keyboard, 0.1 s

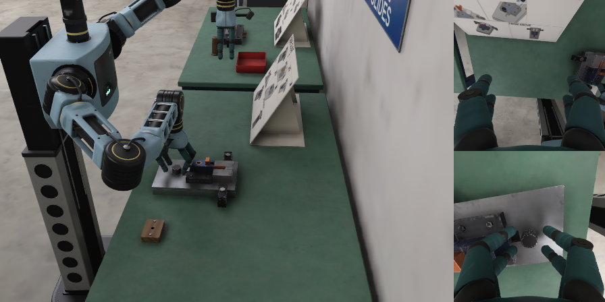R -167 790 1123, 0 100 0, -97 0 23, 40, tips 18 -28 131, 19 29 131, -19 28 131, -19 -28 131. L -9 537 1454, 0 100 0, -2 0 -100, 112, tips 19 66 131, 19 -66 131, -19 -66 131, -19 66 131. Base. Camera 847, -1 55 84, 100 1 0

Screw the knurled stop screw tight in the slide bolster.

R> r10 x1
